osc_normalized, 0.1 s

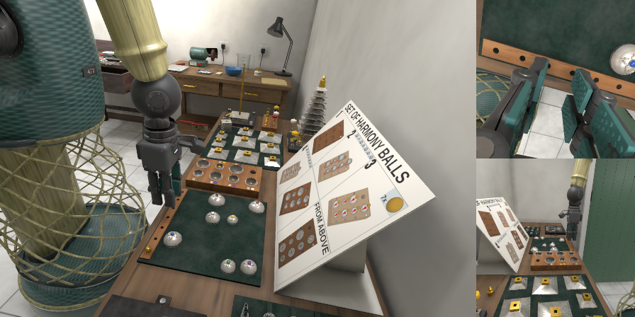R 530 -289 65, 0 1 -100, -5 -100 -1, 27. Camera 705 -696 429, -4 86 -52, 99 10 8

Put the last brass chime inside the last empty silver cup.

[-0.016, -0.143, -0.014, 0.000, 0.000, 0.000, 0.52]
